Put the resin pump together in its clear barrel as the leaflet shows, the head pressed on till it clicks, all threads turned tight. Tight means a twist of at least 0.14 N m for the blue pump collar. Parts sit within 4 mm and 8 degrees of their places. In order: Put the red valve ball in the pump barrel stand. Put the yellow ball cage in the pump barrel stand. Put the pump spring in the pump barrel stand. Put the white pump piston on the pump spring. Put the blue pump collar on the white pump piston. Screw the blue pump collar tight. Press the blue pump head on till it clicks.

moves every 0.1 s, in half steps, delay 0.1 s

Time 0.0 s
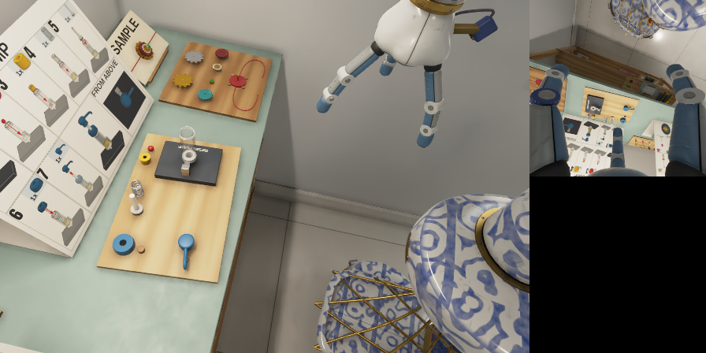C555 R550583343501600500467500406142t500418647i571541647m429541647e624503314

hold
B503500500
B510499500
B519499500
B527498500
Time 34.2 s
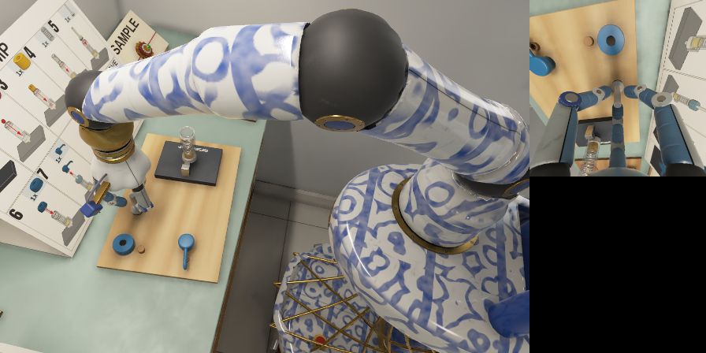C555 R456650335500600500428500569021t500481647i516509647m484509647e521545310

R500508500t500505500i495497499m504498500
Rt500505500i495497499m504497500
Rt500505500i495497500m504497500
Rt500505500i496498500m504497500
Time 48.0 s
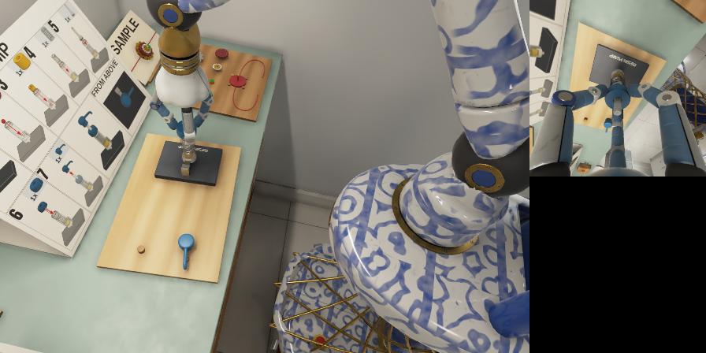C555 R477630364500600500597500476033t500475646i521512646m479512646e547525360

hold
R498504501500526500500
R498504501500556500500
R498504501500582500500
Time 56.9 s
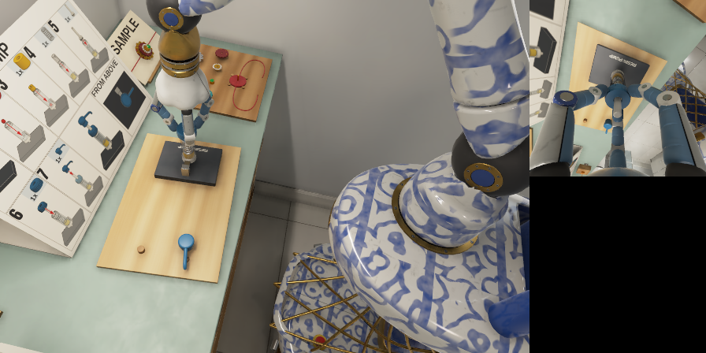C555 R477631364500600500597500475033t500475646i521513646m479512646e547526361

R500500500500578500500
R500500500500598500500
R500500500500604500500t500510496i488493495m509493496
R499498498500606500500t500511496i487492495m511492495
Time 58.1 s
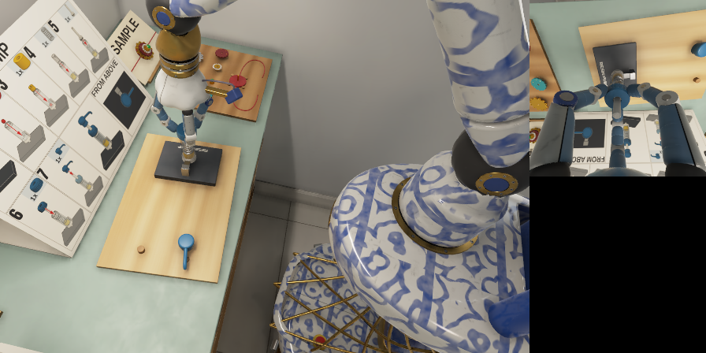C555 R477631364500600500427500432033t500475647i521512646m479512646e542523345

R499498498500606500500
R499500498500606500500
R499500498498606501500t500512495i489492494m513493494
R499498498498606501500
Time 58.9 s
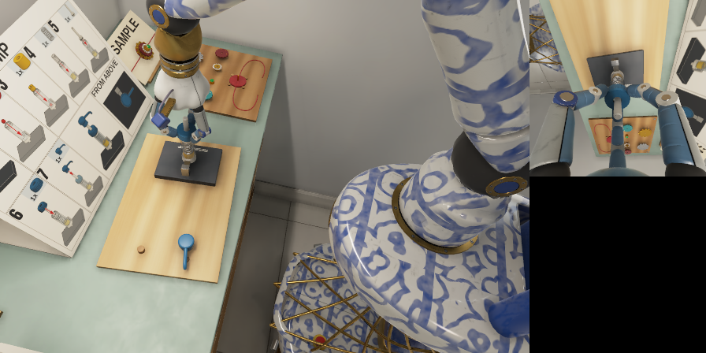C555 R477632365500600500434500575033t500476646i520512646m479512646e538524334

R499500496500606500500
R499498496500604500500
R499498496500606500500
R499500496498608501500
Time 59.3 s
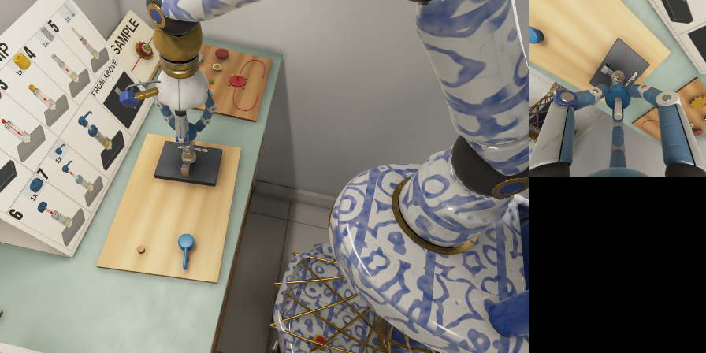C555 R477632365501600500507500600033t500476646i521513646m479513646e536525328

R499500496499608503500
R499498496500604500500t500510496i487490494m512490494
R499498496500604500500
R499500496500606500500
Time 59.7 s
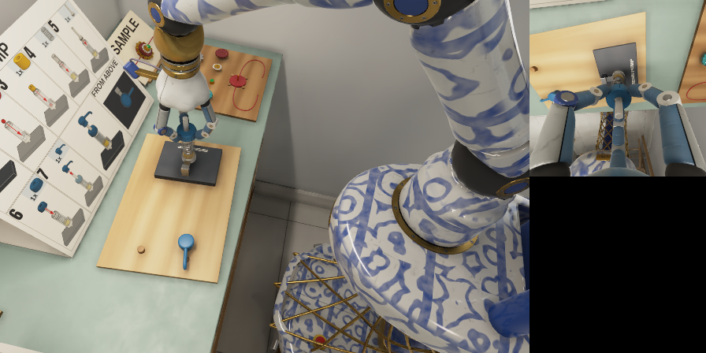C555 R477632365500600500576500565033t500477646i522513646m480514646e534528322

R499500496498608501500e485520465
R499500496498604501500
R499500496500588500500
R499498496499566498500
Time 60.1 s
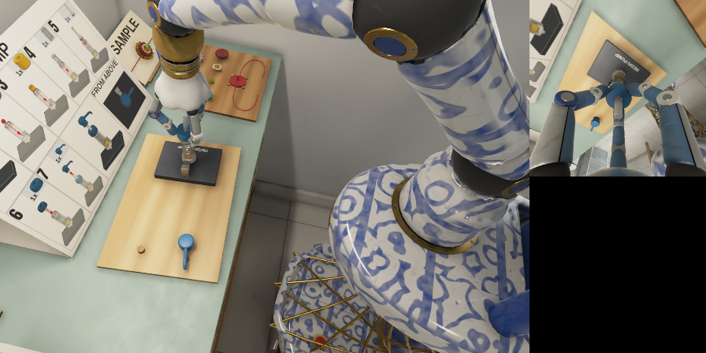C555 R477632365499600500600501490033t500477646i523512646m480513646e531531315

R499500496499538498500i485492494m509490495
hold
hold
hold
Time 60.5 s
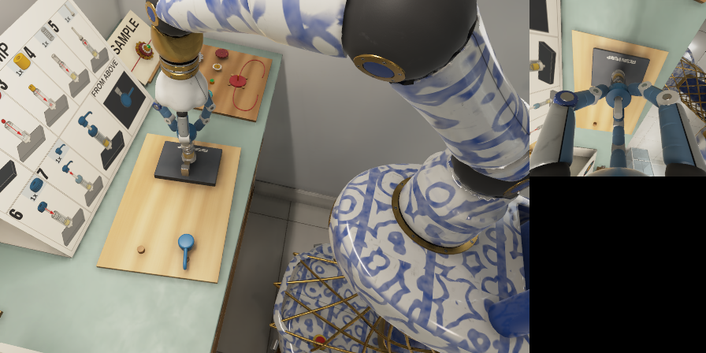C555 R477632365500600500591500459033t500476646i523512646m481513646e529533313

R499498498498496501500t500505498i492496497m505495498
R499498498498494501500t500499500i500499500m501500500
R499500498500494500500i501500500m499500500
R499500498500492500500t500499500i501500500m499501500
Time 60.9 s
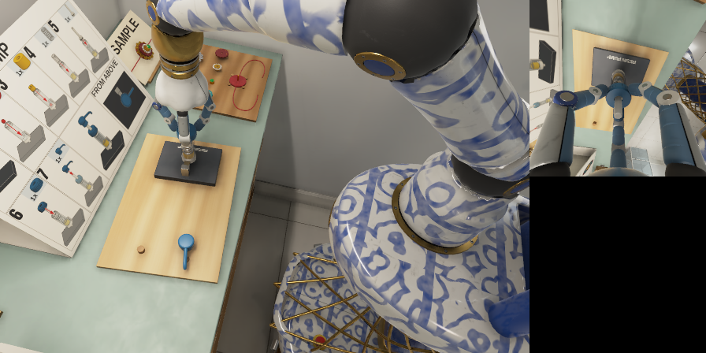C555 R477632365500600500592500461034t500475647i524512647m480513646e530533313

R499500498500474500500t500498500i501500500m498501500
R500500500500450500500t500497500i501501500m497501500
R500500500500424500500t500495500i503502499m495502500
R501500502500404500500i503502499m495502500
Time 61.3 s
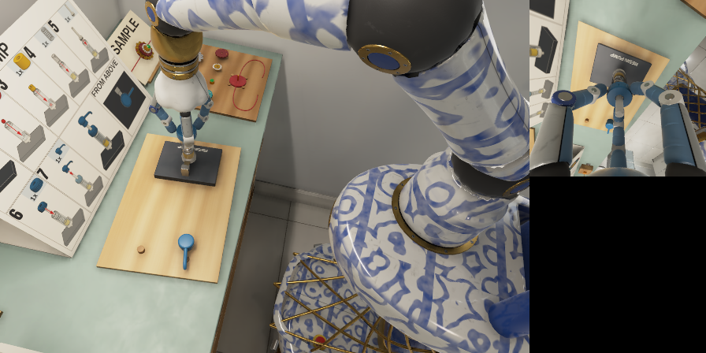C555 R477632364500600500598500480039t500473647i526514647m479514646e530532314

R501500502500396500500t500497500m496501500
R501500502501396502500i500501500
R500500500501394502500i499500500
R502498499502394499500m499500500
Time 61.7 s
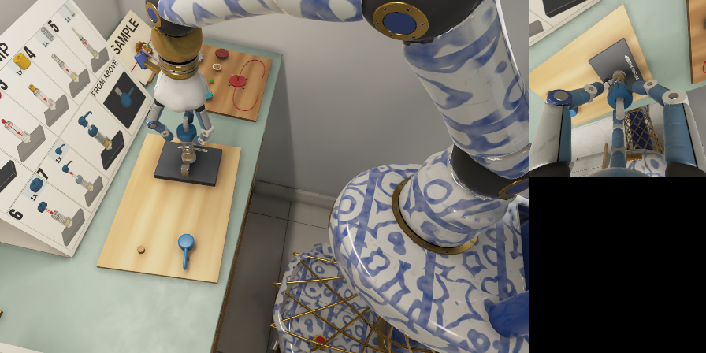C555 R477632364500600500585500552047t500469647i529516646m474516646e533528321

R500498500502394499500
R501500502500394500500
R501500502500394500500
R501498502500396500500
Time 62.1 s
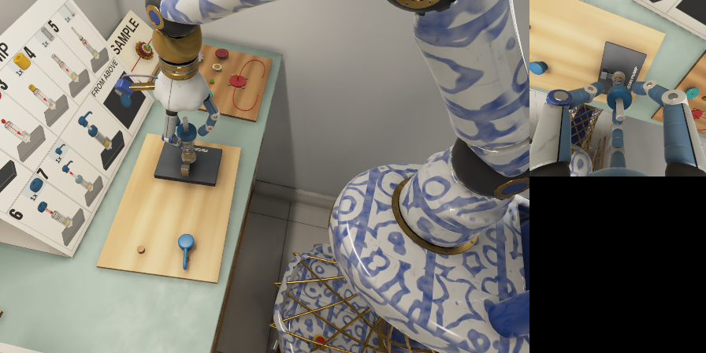C555 R477632364500600500522500598047t500469647i528516646m473516646e535526327

R500498500500396500500
R500500500500394500500
R500500500500394500500
R501500502500394500500
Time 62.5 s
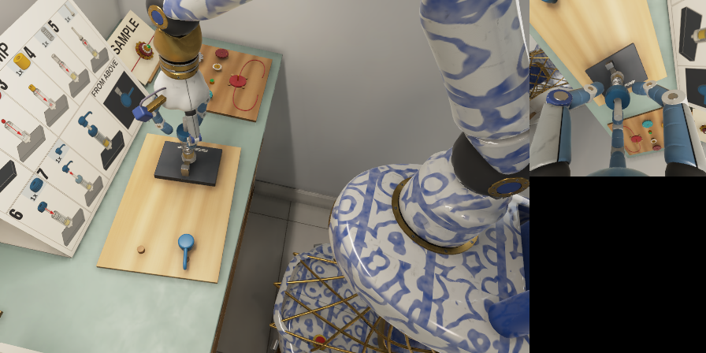C555 R477632364500600500446500584047t500469647i528516646m473516646e538524333

R501500502500394500500
R502498499500396500500
R500498500502394499500
R500500500502394499500
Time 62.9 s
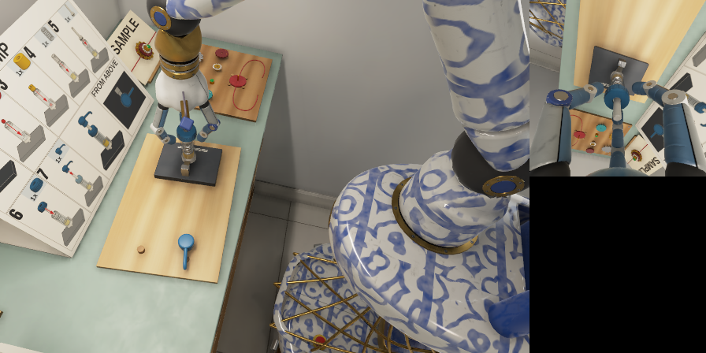C555 R477632364500600500402500521047t500469647i528516646m473516646e540523339

R500500500500396500500e505500519
R501500502500394500500
R501500502500394500500
R500500500500394500500
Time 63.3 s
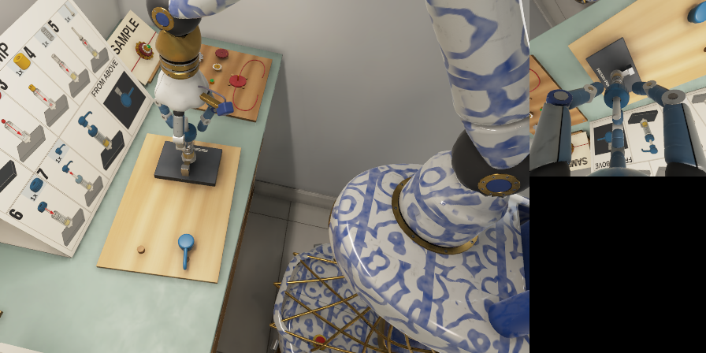C555 R477632364500600500417500444047t500469647i528516646m473516646e541523344

R500500500500392500500
R502500499502394499500
R502500499502396499500
R500500500500396500500
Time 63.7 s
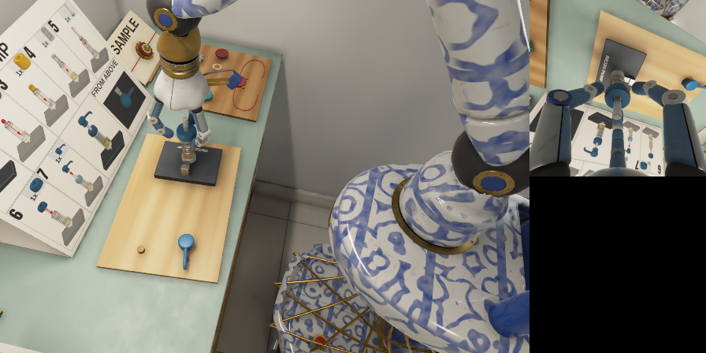C555 R477632364500600500483500402047t500469647i528516646m473516646e543523350

R501500502500394500500
R501500502500394500500
R502500499500394500500
R500500500500398500500t500503500i498499500m502499500
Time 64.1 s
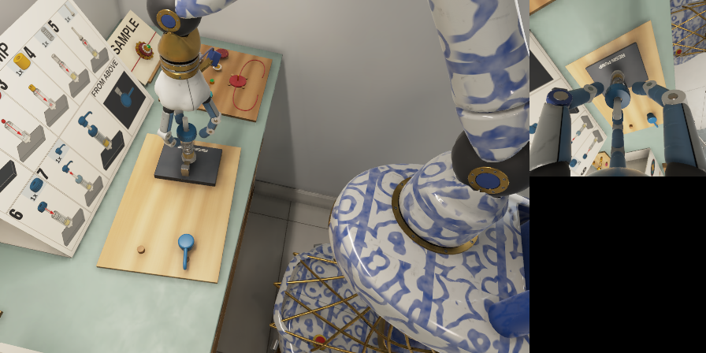C555 R477632364500600500558500419047t500469647i528516646m473516646e545524356

R500500500500414500500t500505500i493496500m504498500
R500500500500432500500t500505500i492495500
R500500500500460500500t500505500i496498500m504498500
R500498500t500505500m504498500
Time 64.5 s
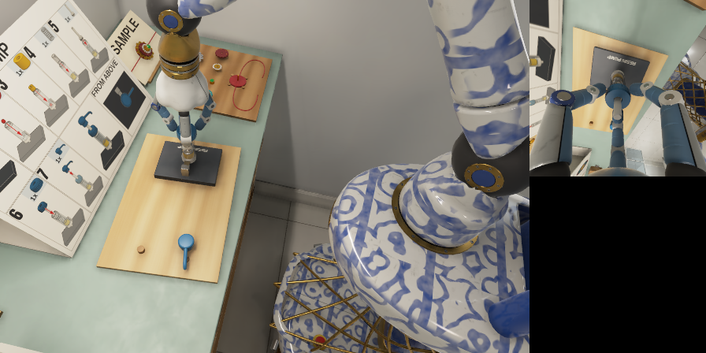C555 R477632364500600500596500471039t500473647i523513646m476514646e546526361

Rt500500499i501500500m504498500
Rt500503499i497497499m502499499
Rt500507497i490494496m507495497
Rt500511496i487492494m510493495
R500500500500504500500
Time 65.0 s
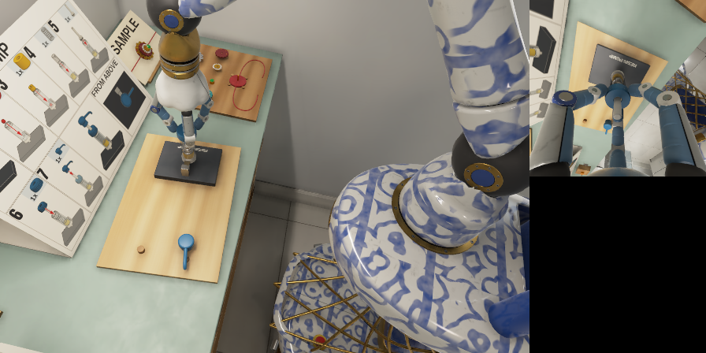C555 R477632364500600500597500476034t500475646i522513647m478513646e546526361

R500498500500528500500
R500498500500556500500t500509497i489493495m510494496
R500498500500582500500
R500498500500602500500t500510497i488493495
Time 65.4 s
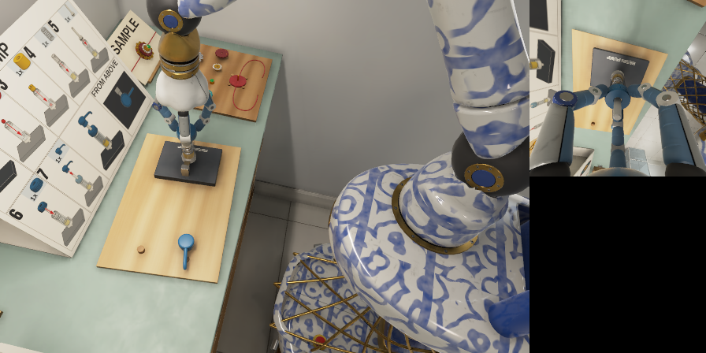C555 R477632364500600500590500457033t500476646i521513646m479513646e546526360

R500498500500608500500t500511496i486492494m512492494
R500498500500610500500t500512495i485491493m514491493
R499498498500610500500t500513495i484490492
R499498498500610500500e489494466
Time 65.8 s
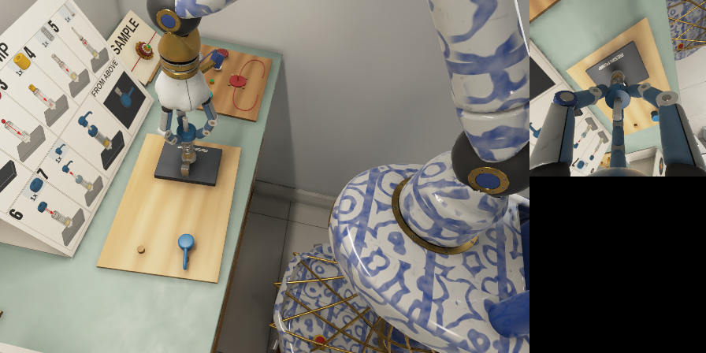C555 R477632364500600500533500405033t500476646i521512646m479513646e544524354

R499498498500612500500i483491492
R499498498500610500500
R500498500498610501500
R499498498498612501500
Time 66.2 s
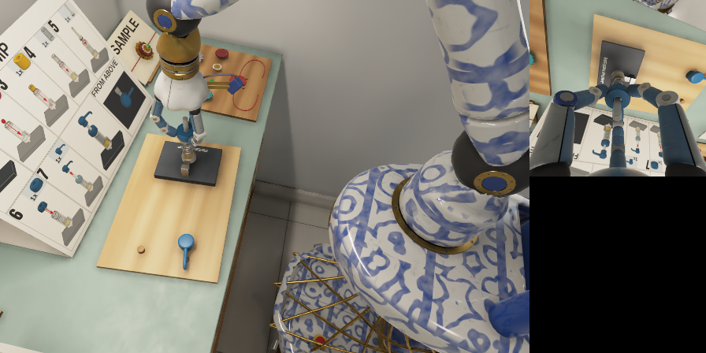C555 R477632364500600500453500412032t500476647i521512646m480512646e542523347

R499498498500610500500
R499498498500610500500
R499498498500610500500
R499498498498610501500
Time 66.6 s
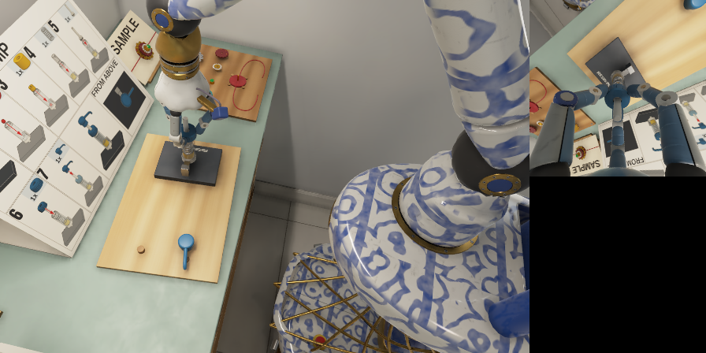C555 R477632364500600500403500476032t500476647i520512646m479512646e540523342

R499498498498610501500
R499498498500610500500
R499498498500610500500
R499498498500610500500e489506466
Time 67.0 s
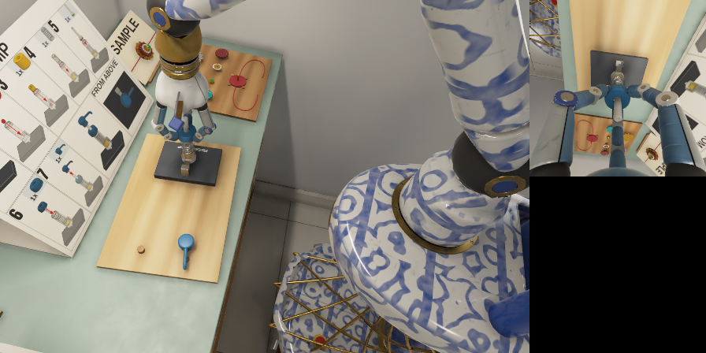C555 R477632365500600500417500555032t500476646i520512646m479512646e538524336

R499498498500612500500i486490493m515491493
R499498496500610500500
R499498498501610502500
R499498498501610502500
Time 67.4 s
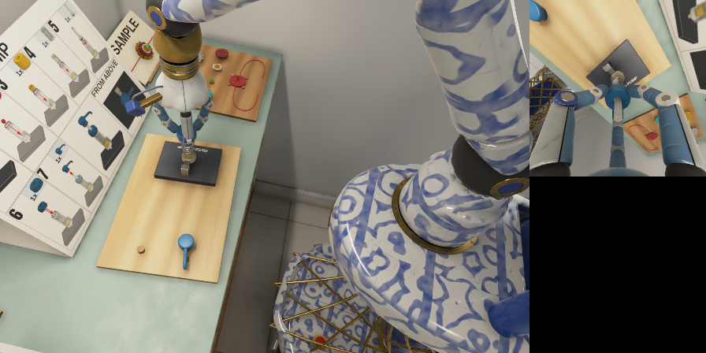C555 R477633365501600500484500599032t500476646i520513646m478513646e536525330

R499498496500610500500
R499498498498610501500
R499498498498610501500
R499498498500610500500i484489492m515489492
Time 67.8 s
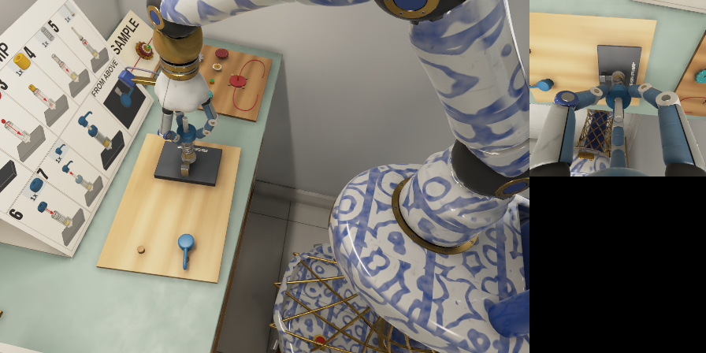C555 R477633365500600500562500578032t500477646i521513646m479514646e534527324

R499498496499610498500
R499500496500606500500e485520465
R499498496500592500500
R499498498498572501500i482492492m511487493
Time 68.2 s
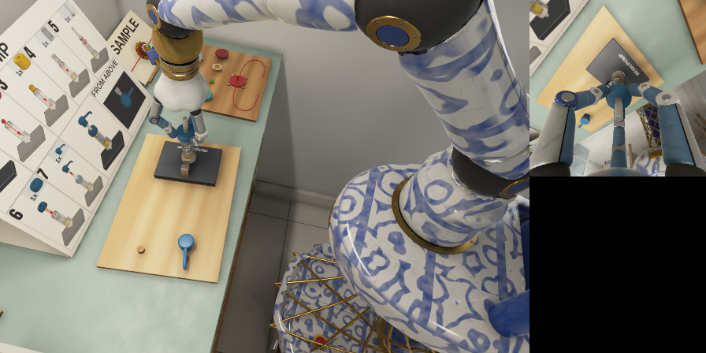C555 R477633365500600500600500509032t500477646i523512647m481515646e531531317

R499498498498540501500i479494491m509486494
R500498500
Ri478496491m508484494
hold
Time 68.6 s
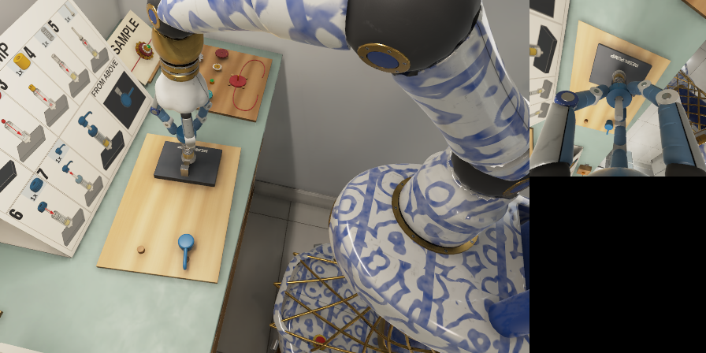C555 R477633364500600500597500475032t500477646i524510647m483516645e530532314

Rt500509497i483497494m508492496
R500498500500502500500t500503499i494499499m502496499
Rt500499500i501500500m499500500
Ri501500500m499500500
Rt500498500i501501500m498500500
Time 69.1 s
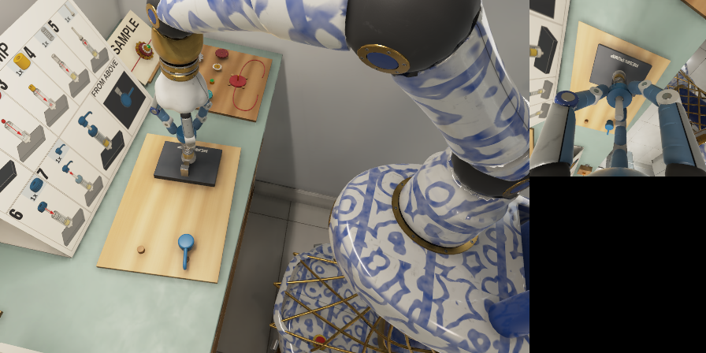C555 R477632364499600500597501475036t500476647i526511647m482517646e530532314

Rt500498500i501501500m498500500
Rt500494500i504503500m494501500
Rt500494500i503504499m493500500
Ri501504499
Ri499503500m496499501
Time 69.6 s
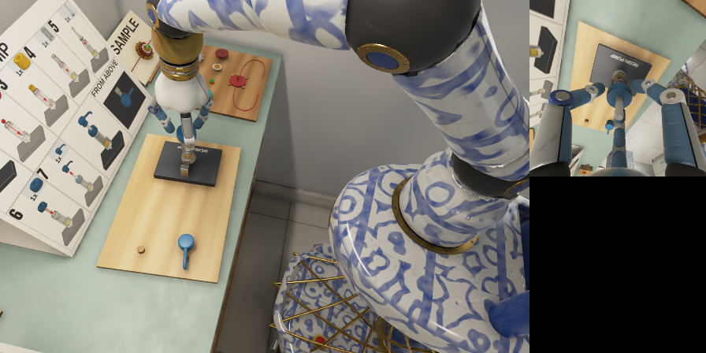C555 R477632364500600500597500474046t500469647i529514647m476517646e530532314

Rm498499500
Rm498499500
Ri499500500
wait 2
R500494500t500501500i498499499m501499500
R500486500t500505499i493496498m506497499
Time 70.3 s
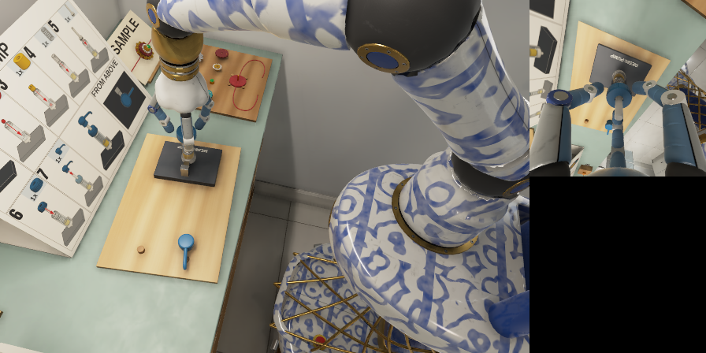C555 R477632364500600500597500474048t500468647i528516647m472516646e530532314

R502474499t500502500i497499500m501499500
R502464499t500503499i496498499m504498499
R500456500t500499501i501501501m499500501
R500456500
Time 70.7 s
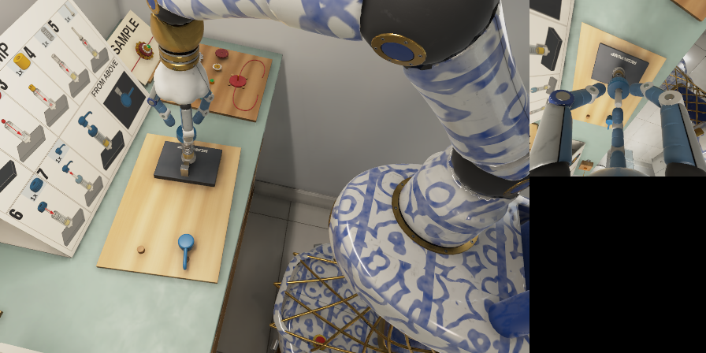C555 R477626364499600500597501474040t500472646i524514646m476514646e532530314

R501464497499500498500
R502472495499496498500
R502482482500478500500
R503490467500454500500
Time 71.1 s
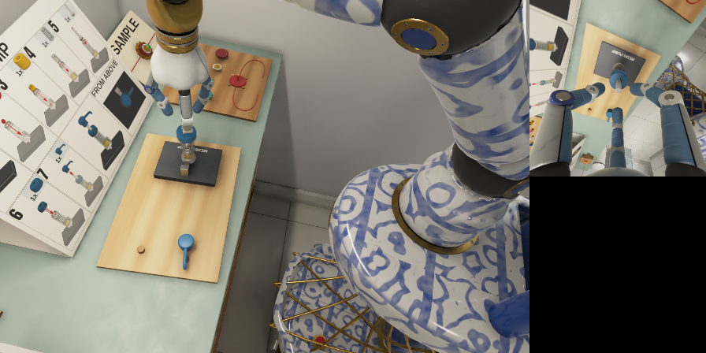C555 R477619363500600500597500477042t500471647i525514647m474514647e535527314

R505498451500430500500
R507508440500412500500
R507514433502404499500
R508518429502402499500
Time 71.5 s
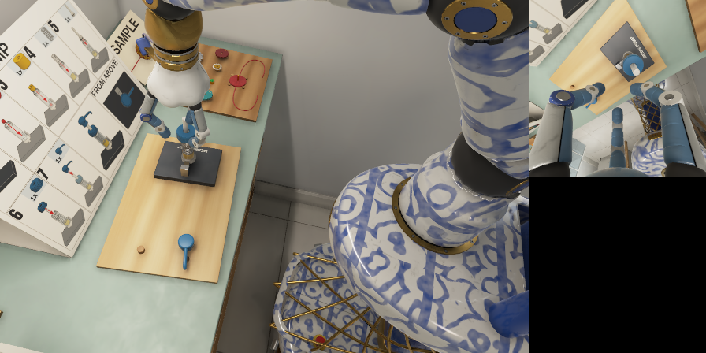C555 R478619352500600500595500532042t500471647i525515647m474514647e540523313

R508522429500402500500
R508526431500404500500
R507530433500404500500
R506534436500404500500
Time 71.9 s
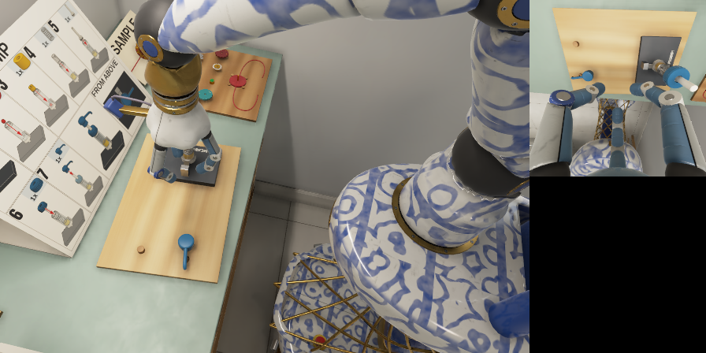C555 R480625337500600501548499588042t500471647i525515647m474514647e545519312

R507538440500404500500e498504494
R508542441499402498500
R505546449500404500500
R504550458498402501500
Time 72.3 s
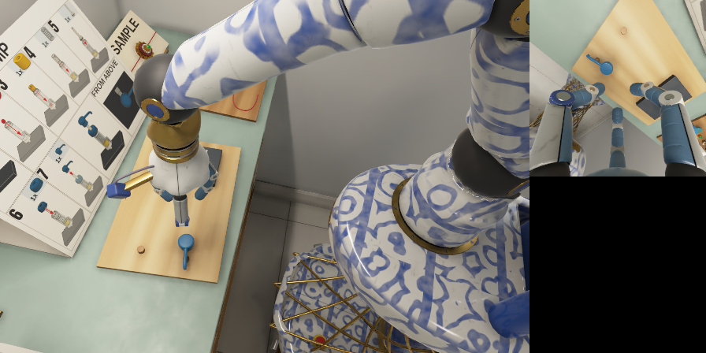C555 R481633324500600501478499597042t500471647i525515647m474514647e545520311

R503548469498402501500
R503542480500406500500
R500532489500426500500
R500524496500448500500
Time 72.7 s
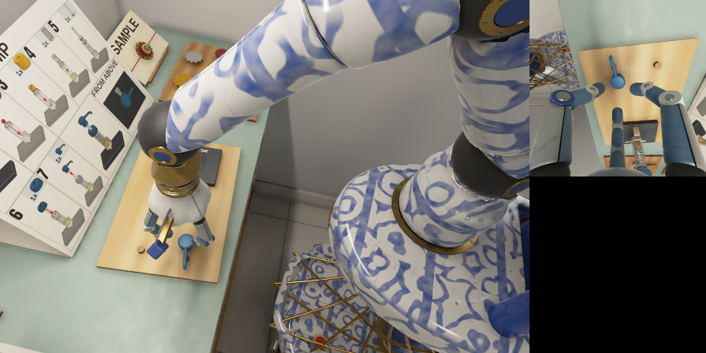C555 R482643318500600500420500560042t500471647i525515647m474514647e540523313

R500516500500474500500
R501510502
hold
hold
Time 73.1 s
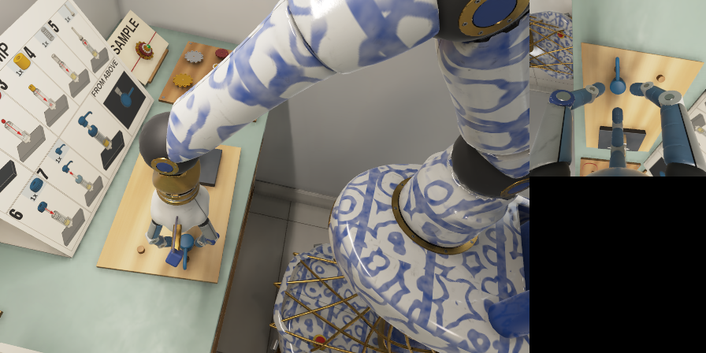C555 R482647318500600500411500545042t500471647i525515647m474514647e538524315

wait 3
R500506500
R500512500
R500520500
R500526500
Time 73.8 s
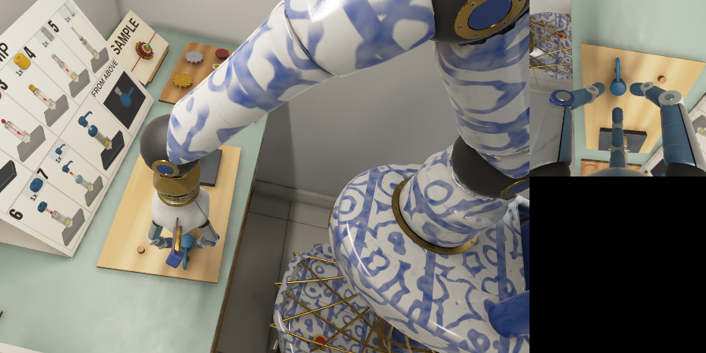C555 R482648317500600500411500545042t500471647i525515647m474514647e537525315

R500526500
R500522500t500504500i497498500m503499500
R500516500t500507500i492495500m508496500
R500510500i495497500m510495500
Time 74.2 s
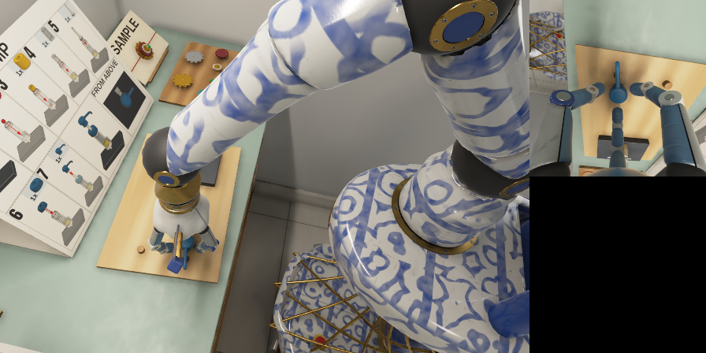C555 R482653317500600500411500545041t500471647i524514647m475514647e534528314

R500504500t500507500i495497500m505497500
Rt500503499i498499499m502499499
Rt500507497i490494496m508495496
Rt500512494i483490491m516491491
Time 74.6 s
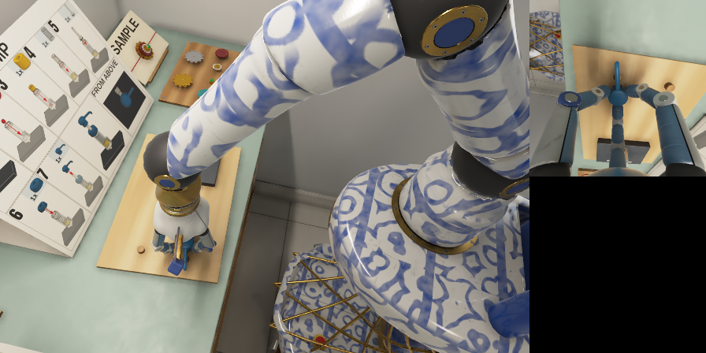C555 R482655317500600500411500545027t500479647i519511647m482511647e533529314

Rt500517492i478487487m522488487
Rt500519490i476486485m523487485
Rt500519490i475486484m524487485
Rt500519490
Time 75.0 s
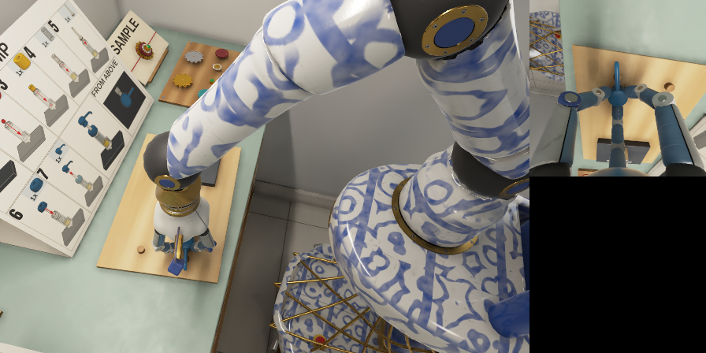C555 R482655317500600500411500545022t500481646i517510646m484509646e533529314

R501498502t500520489i474485482m525486483
R501488502i473485482
R501476502500502500500i473484481m526486482
R499462513500516500500t500520489
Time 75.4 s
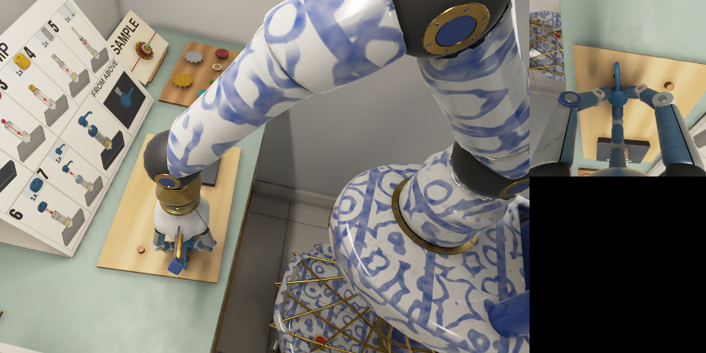C555 R482654318500600500411500545022t500481645i517510646m484509646e534528314

R497448531500536500500
R495436551498556501500i472484481
R494430564498570501500
R493430573499576498500
